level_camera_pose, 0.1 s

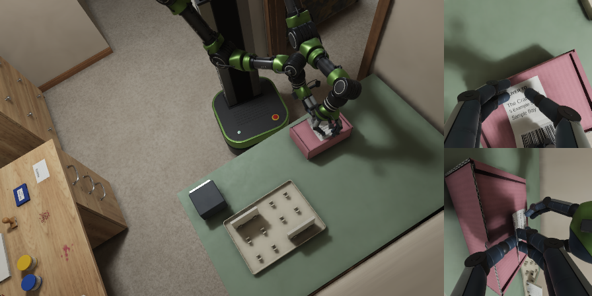R 162 1230 724, 40 50 -77, 23 -87 -45, 0, tips 0 -8 144, 12 3 146, -12 3 146. L 203 1243 647, 8 97 -25, -100 9 3, 22, tips 0 19 144, 12 -20 147, -12 -20 147. Base. Camera 2189, -17 88 44, 98 19 0
R540807431540550423523413455000t500500500i500500500m500500500 L551811412508597475400509503022t500500500i500500500m500500500 B500500500

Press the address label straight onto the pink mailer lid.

R540808431540550423523414455000t500525486i500476485m500477486 L549812415508597477400509503024t500503501
